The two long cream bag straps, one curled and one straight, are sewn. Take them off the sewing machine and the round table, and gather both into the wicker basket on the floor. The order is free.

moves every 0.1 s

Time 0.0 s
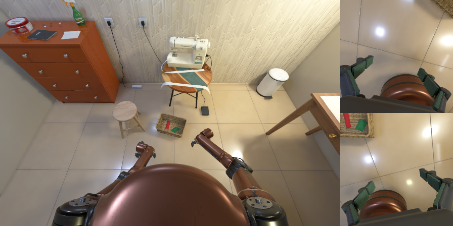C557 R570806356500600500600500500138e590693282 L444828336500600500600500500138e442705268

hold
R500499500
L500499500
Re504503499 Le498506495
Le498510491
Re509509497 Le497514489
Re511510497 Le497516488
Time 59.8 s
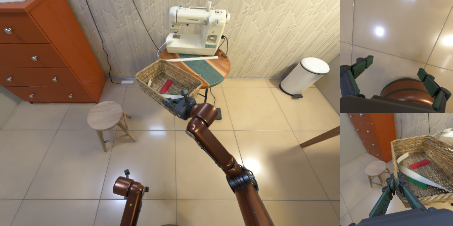C557 R495644363441550563567488573008e579669267 L444748263500600500600500500138e440701177

R515464556501506500500
R518474559501508500500
R520482562501509499500
R522490563501509499500
R523495564500509499500
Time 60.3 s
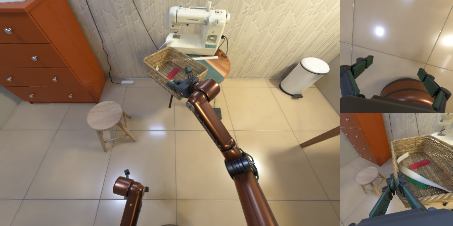C557 R501636387447553566573490567007e574653279 L444748263500600500600500500138e440701177

R523498564500510499500
R523499564500510499500
R523500563500510499500
R523500562500510499500
R522500558500509498500
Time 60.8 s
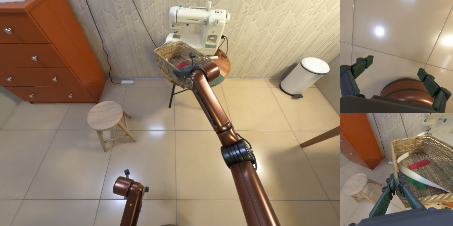C557 R510636412455556570581493558008e566637287 L444748263500600500600500500138e440701177

R519500551500508498500
R516499541501507498500
R513499530501506498500
R508499519
hold
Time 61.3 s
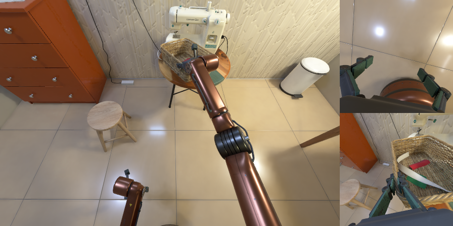C557 R515637426460558571585493553008e556619292 L444748262500600500600500500138e440701177

hold
hold
hold
R500498500503500499500
hold
hold
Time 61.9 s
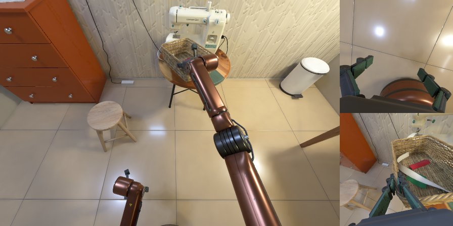C557 R515637427461558572585493552007e555618293 L444748263500600500600500500138e440701177

hold
R499501502502500499500
R499506504
R498511504
R499513503
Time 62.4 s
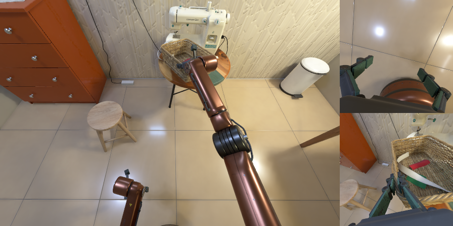C557 R515639427461558572585493552007e553617293 L444748263500600500600500500138e440701177

R500513502
R501512501501500499500
hold
R500503500
hold
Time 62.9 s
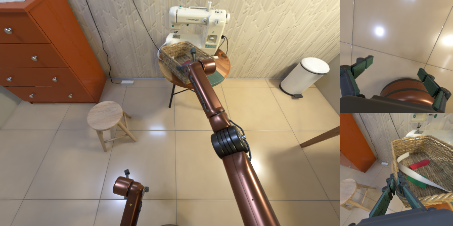C557 R515644428461558572585493552007e552618292 L444748263500600500600500500138e440701177

hold
R500499500
hold
hold
hold
R502497495500500499500
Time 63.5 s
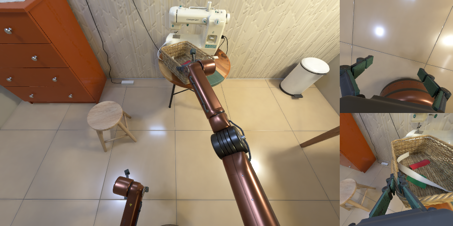C557 R515644428461558572585492552007e552618292 L444748263500600500600500500138e440701177

R504496489499500499500
R507495483
R509495480499500499500
R510494478499500499500
R511493477498500499500
